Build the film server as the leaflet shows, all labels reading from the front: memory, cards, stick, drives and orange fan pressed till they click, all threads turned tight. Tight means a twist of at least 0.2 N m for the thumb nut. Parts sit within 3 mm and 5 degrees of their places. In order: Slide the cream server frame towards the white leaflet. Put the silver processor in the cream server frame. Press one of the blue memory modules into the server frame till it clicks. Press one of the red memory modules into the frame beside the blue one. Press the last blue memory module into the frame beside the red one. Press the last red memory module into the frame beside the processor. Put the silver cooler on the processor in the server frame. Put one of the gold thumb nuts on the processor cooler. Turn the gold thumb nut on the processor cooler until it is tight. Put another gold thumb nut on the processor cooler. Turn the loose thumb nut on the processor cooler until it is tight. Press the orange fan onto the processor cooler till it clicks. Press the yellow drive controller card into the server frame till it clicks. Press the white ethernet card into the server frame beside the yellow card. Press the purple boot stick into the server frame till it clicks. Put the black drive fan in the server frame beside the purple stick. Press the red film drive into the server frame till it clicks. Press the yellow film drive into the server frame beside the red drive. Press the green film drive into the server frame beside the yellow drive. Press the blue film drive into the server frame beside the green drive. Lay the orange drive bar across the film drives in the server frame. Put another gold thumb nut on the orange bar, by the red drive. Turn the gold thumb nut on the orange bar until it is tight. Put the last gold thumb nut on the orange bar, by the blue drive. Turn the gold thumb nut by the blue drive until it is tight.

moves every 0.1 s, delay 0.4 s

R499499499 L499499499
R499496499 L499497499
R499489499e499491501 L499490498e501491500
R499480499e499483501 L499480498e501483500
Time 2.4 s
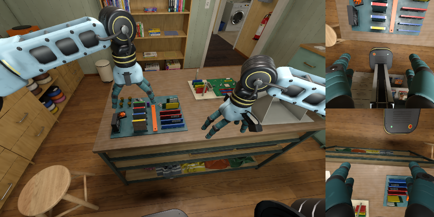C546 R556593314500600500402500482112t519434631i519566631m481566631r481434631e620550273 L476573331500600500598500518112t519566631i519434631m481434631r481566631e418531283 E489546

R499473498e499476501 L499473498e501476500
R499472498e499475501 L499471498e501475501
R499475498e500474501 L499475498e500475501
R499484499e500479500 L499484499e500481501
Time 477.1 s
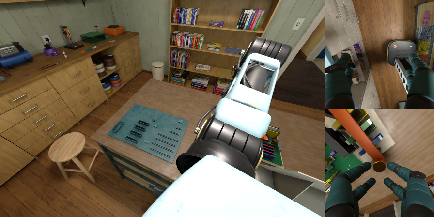C544 R605626395508600503455501589031t519476631i519523631m481519630r481481631e569535334 L399608192500600500558500582112t519566631i519434631m481434631r481566631e431556122 E445544

R492498504500432500500
R491498502500430500500
R491498501500429500500e514505491
R490498499500429500500
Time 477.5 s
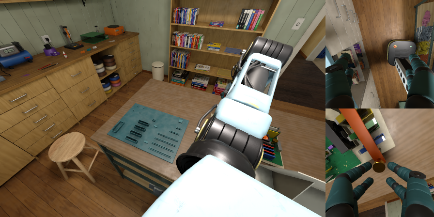C544 R604626396506600505430501572029t519478631i519523631m481522631r481478631e570535332 L399608192500600500558500582112t519566631i519434631m481434631r481566631e431556122 E445544

R490498497500429500500
R491498495500429500500
R492498494500429501500
R493498492499429501500
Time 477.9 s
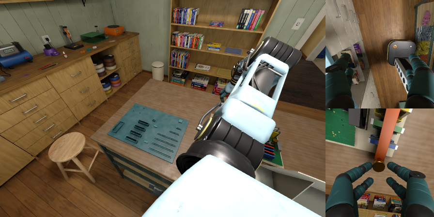C544 R601626397500600508400501499028t519478631i519522631m481522631r481478631e575536330 L399608192500600500558500582112t519566631i519434631m481434631r481566631e431556122 E445544

R495498490499429500500
R497498490500429500500
R499498490500433500500t500505500i500495500m500494500r500505500
R500498492500452501500
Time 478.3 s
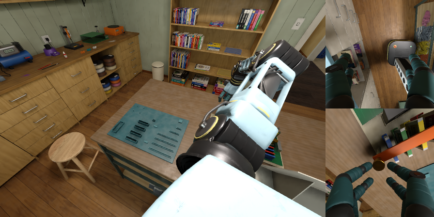C544 R598625396494600505433500426028t519478631i519522631m481522631r481478631e577538328 L399608192500600500558500582112t519566631i519434631m481434631r481566631e431556122 E445544

R500498495500474500500t500505500i500495500m500494500r500505500
Rt500499500i500495500m500494500r500505500
Ri500501500m500494500r500505500
Ri500501500m500494500r500505500
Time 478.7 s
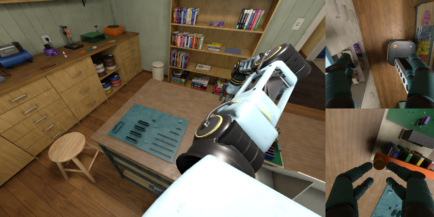C544 R597625392492600499506499400024t519480631i519520631m481519631r481480631e579539327 L399608192500600500558500582112t519566631i519434631m481434631r481566631e431556122 E445544

Rm500494500r500505500
Rm500494500r500505500
Rm500494500r500505500
Rr500505500
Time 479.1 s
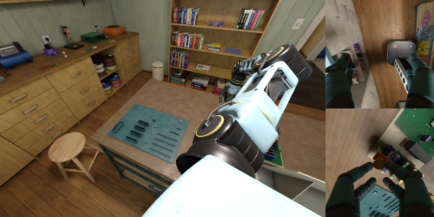C544 R597625392493600498521499402023t519480631i519519631m481512631r481486631e579539327 L399608192500600500558500582112t519566631i519434631m481434631r481566631e431556122 E445544

Rr500505500
Rt500516494i500476490m500478487r500521488
Rt500505500i500494500m500498499r500504500
Rt500504499i500493498m500490496r500509496
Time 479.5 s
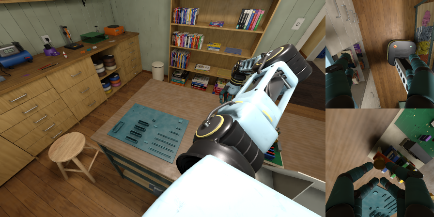C544 R597625392493600498521499402024t519480631i519520631m481506632r481492631e579539326 L399608192500600500558500582112t519566631i519434631m481434631r481566631e431556122 E445544

Rt500502499i500495498m500490495r500511495
Rt500504498i500493497m500488494r500513494
Rt500505499i500492498m500487494r500514494
Rt500505499i500492497m500484492r500515493
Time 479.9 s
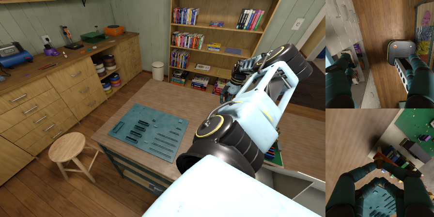C544 R597624392493600498520500402012t519485630i519513630m481506632r481493632e579538327 L399608192500600500558500582112t519566631i519434631m481434631r481566631e431557123 E445544

Ri500491497m500482492r500516493
Rt500506498i500490496m500481491r500517491
Ri500488495m500480490r500519490
R500503501500504501500t500507497i500487494m500479488r500520489
R500503502500512501500t500508497i500486494m500478488r500521489
R500503503500519501500t500509497i500485493m500477487r500523488
R500503503499523500500t500510496i500484492m500476486r500524487
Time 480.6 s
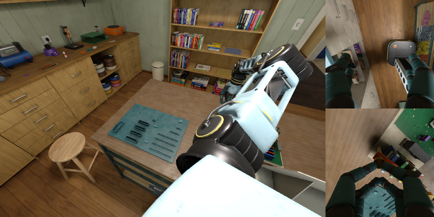C544 R597624392493600498520500402008t519487629i519511629m481505632r481494632e579538327 L399608192500600500558500582112t519566631i519434631m481434631r481566631e431557123 E445544

R500503503499524500500i500483492m500475485r500525486
R500503503500524500500t500511495i500481491m500474484r500526484
R500503503500525500500t500512495i500480490m500473483
R501503503500525500500t500513494i500479489m500472482r500528482
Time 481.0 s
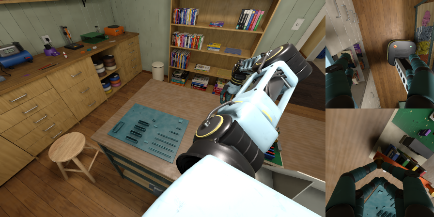C544 R597624393492600500503500400008t518487629i519511629m481504632r481494632e579538327 L399608192500600500558500582112t519566631i519434631m481434631r481566631e431557123 E445544

R501503503500525501500i500478488m500471480r500529481
R501503503500525501500t500515493i500477487m500470479r500530480
R502503503500525501500i500476487m500469479
R502503503500525500500t500516492i500475485m500468477r500532478
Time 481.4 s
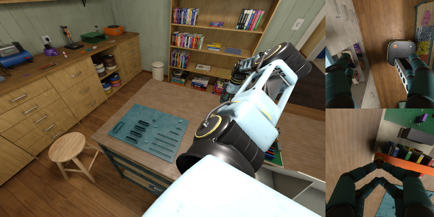C544 R597624394493600502475500403008t518487629i519511629m481504632r481494632e578538328 L399608192500600500558500582112t519566631i519434631m481434631r481566631e431556123 E445544

R502503502500525500500
R502503502500525500500t501518491i500473484m500466475r500533476
R503503502500525500500i500472483m500465474r500534475
R503503502500525500500t501519490i500471482m500464473r500535474
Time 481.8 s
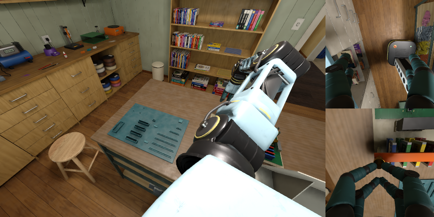C544 R597624395493600504449500414008t518487629i519511629m481504632r481494632e577537328 L399608192500600500558500582112t519566631i519434631m481434631r481566631e431556123 E445544

R503503501500525500500t500520490i500470481m500464472r500536473e500501500
R503503501500525501500t500521489i500469480m500463470r500537471
R504503500500525501500
R504503500500525500500t501522488i500468478m500461468r500538469
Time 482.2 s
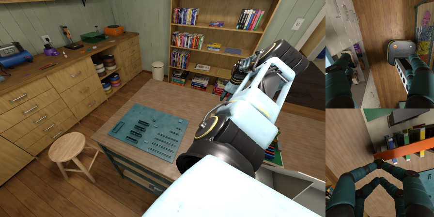C544 R598624396495600506427500432008t518487629i519511629m481504632r481495632e576536329 L399608192500600500558500582112t519566631i519434631m481434631r481566631e431556123 E445544

R503503500500525500500t501523488i500467477m500461467r500539468
R504503500500525500500t501523487i500466476m500460466r500540467
R504503499500525500500t501524486i500465475m500459464r500540466
R504503499500525500500t501525486i500464474m500459463r500541464
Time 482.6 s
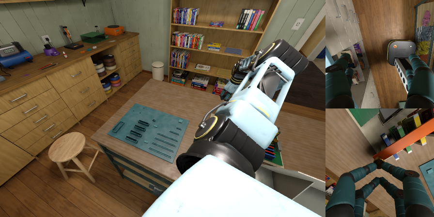C544 R599624397497600507411500455008t518487629i519511629m481504632r481495632e576536329 L399608192500600500558500582112t519566631i519434631m481434631r481566631e431556123 E445544

R503503498500522500500t501525485i500464473m500458462r500542463
R503503498500517500500t501526485i500463472m500457461r500542462
R502503498500513500500t501527484i500462471m500457460r500543461
R502503498500510500500t501527483i500462469m500456458r500543459
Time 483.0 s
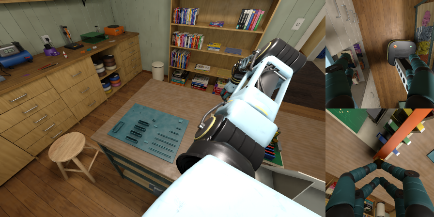C544 R600624397499600508402500481008t518487629i519511629m481504632r481495632e575536330 L399608192500600500558500582112t519566631i519434631m481434631r481566631e431556122 E445544

R501503498500509500500t502528482i500461468m500456456r500544458
R500500499500499500500
R500500499500496500500t502529481i500460466m500455454r500545455
Rt502530481i500459465m500454453r500545454
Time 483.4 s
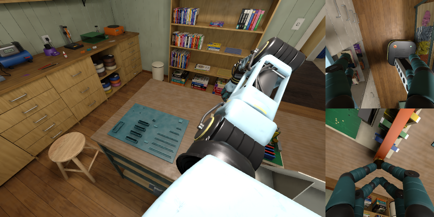C544 R601624397500600508400500498008t517487629i519511629m481504632r481495632e574535330 L399608192500600500558500582112t519566631i519434631m481434631r481566631e431556122 E445544

Rt501530480i500458464m500454452r500546453
Rt501531479i500458462m500454450r500546451
R501500498500501500500m500453449
R502501498501505500500t501532478i500457460m500453447r500547449
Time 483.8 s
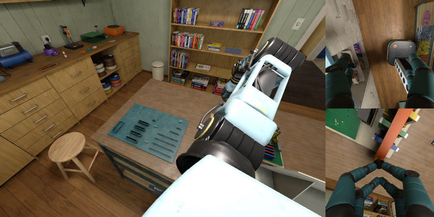C544 R601624397500600508400500497008t518487629i519511629m481504632r481495632e574535330 L399608192500600500558500582112t519566631i519434631m481434631r481566631e431556122 E445544

R502502497501509500500
R503502497501511500500t501533477i500456458m500452445r500547447
R503502497500512500500t501533476i500455457m500452444r500548446
R503502497500513500500
R503502497500513500500
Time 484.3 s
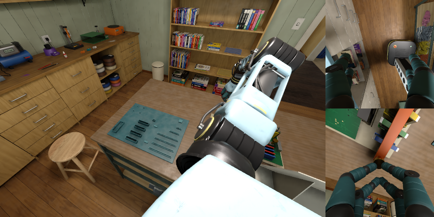C544 R601624397500600508400500499008t518487629i519511629m481504632r481495631e574535330 L399608192500600500558500582112t519566631i519434631m481434631r481566631e431556122 E445544

R503502497500513500500
R502502497500512500500
R502502497500509499500
hold
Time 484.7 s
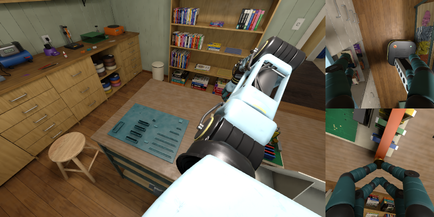C544 R602624397501600509401500512008t517487629i519511629m481504632r481495631e574535330 L399608192500600500558500582112t519566631i519434631m481434631r481566631e431556122 E445544

hold
hold
hold
R502502498499504500500
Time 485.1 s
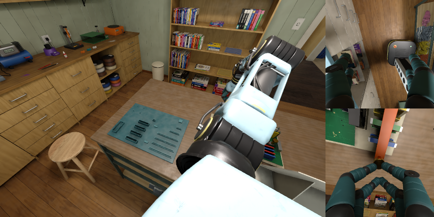C544 R602624397502600509403500523008t517487629i519511629m481504632r481495631e573534330 L399608192500600500558500582112t519566631i519434631m481434631r481566631e431556122 E445544

R502502498499506500500
R502502497500508500500
R502502497500509499500
R502502497500507499500
hold
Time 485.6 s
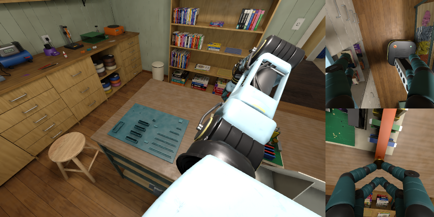C544 R602624397502600508403500526008t516487629i519511629m481504632r481495631e573535330 L399608192500600500558500582112t519566631i519434631m481434631r481566631e431556122 E445544

hold
hold
R501502498500498500500
R500502498500495500500t503533477i500456458m500453445r500547447
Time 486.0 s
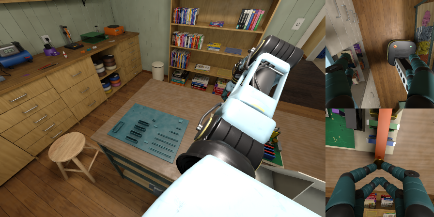C544 R603624397503600508406500533008t516487629i519511629m481504632r481495631e573534331 L399608192500600500558500582112t519566631i519434631m481434631r481566631e431556122 E445544

R500502498500495500500t502526484i500463472m500461463r500539464
Rt502509496i500486492m500488489r500513489
Rt501496502i500506501m500512499r500489499
Rt501493502i500509502m500515500r500486500
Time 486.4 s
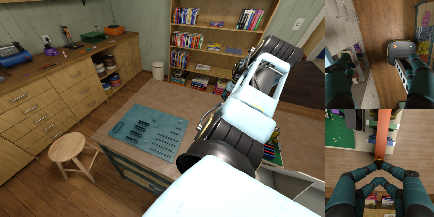C544 R603624397502600508405500531008t517487629i519511629m481504632r481495631e573534331 L399608192500600500558500582112t519566631i519434631m481434631r481566631e431556122 E445544

Rt501492502i500510502
Rt502491503i500510503
Rt501497501i500507502
R500498499t500501500i500501500
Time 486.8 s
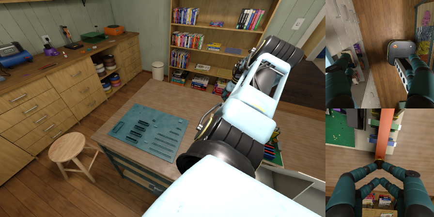C544 R603624397502600508404500528010t517487629i519513629m481511630r481488630e573534331 L399608192500600500558500582112t519566631i519434631m481434631r481566631e431556122 E445544

R500487498i500498499
R498476496t500495499i500503499m500506500r500494500
R492469485t500483500i500516500m500518500r500482500
R484468472t500483500i500517500m500518500r500482500
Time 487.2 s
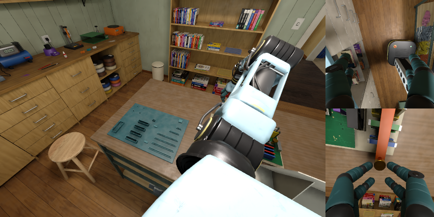C544 R602625397502600508404500528027t519479632i519522632m481519631r481481631e573534330 L399608192500600500558500582112t519566631i519434631m481434631r481566631e431556122 E445544

R475468458
R470469450
R471473452i500502500
R476479461
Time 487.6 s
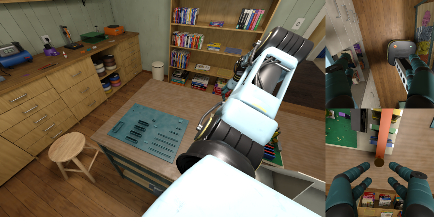C544 R600616393503600509404500528050t519466631i519532631m481532632r481468631e572525326 L399608192500600500558500582112t519566631i519434631m481434631r481566631e431556122 E445544

R485488476e495481481
R493495488
hold
hold
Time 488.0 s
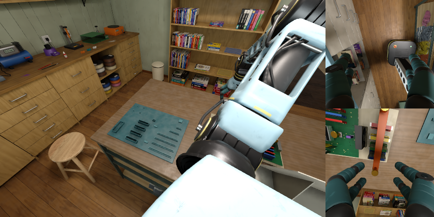C544 R591607378503600509404500528059t519462631i519538631m481538631r481462631e568508315 L399608192500600500558500582112t519566631i519434631m481434631r481566631e431556123 E445544

hold
hold
hold
hold
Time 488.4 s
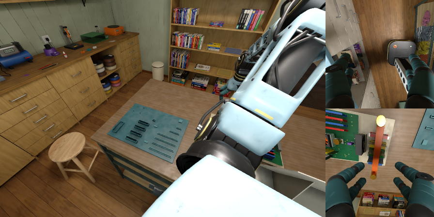C544 R589606375502600508404500528060t519462631i519538631m481538631r481462631e567506312 L399608192500600500558500582112t519566631i519434631m481434631r481566631e431556122 E445544

hold
hold
hold
hold
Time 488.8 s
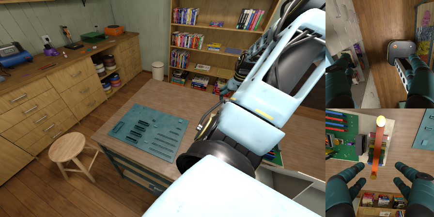C544 R589606375502600508404500528060t519462631i519538631m481538631r481462631e568506313 L399608192500600500558500582112t519566631i519434631m481434631r481566631e431556123 E445544

hold
hold
hold
hold
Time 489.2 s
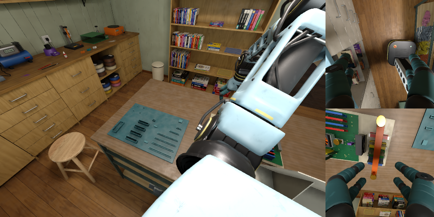C544 R589606375502600508404500528060t519462631i519538631m481538631r481462631e567506313 L399608192500600500558500582112t519566631i519434631m481434631r481566631e431556122 E445544

done
